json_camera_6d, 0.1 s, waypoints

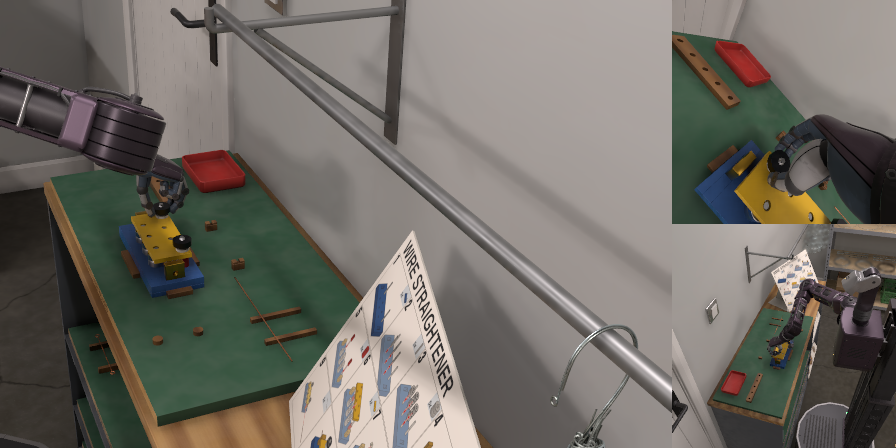R -290 -28 1627, -3 88 48, 82 -25 51, 23, tips 11 21 104, 20 56 105, 5 56 105, -8 36 47, -18 35 43. Base. Camera 841, 3 -88 -47
{"arm": {"position": [-0.290, -0.028, 1.627], "rotation": [-0.569, -0.409, 0.714, 0.822, -0.246, 0.514], "gripper": 0.023, "thumb": [0.011, 0.021, 0.104], "index": [0.020, 0.056, 0.105], "middle": [0.005, 0.056, 0.105], "ring": [-0.008, 0.036, 0.047], "little": [-0.018, 0.035, 0.043]}, "base": [0.000, 0.000, 0.000]}

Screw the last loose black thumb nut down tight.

{"arm": {"position": [-0.290, -0.028, 1.629], "rotation": [-0.590, -0.396, 0.704, 0.807, -0.256, 0.532], "gripper": 0.009, "thumb": [0.012, 0.021, 0.104], "index": [0.020, 0.056, 0.105], "middle": [0.005, 0.055, 0.105], "ring": [-0.009, 0.036, 0.047], "little": [-0.018, 0.035, 0.043]}, "base": [0.000, 0.000, 0.000]}
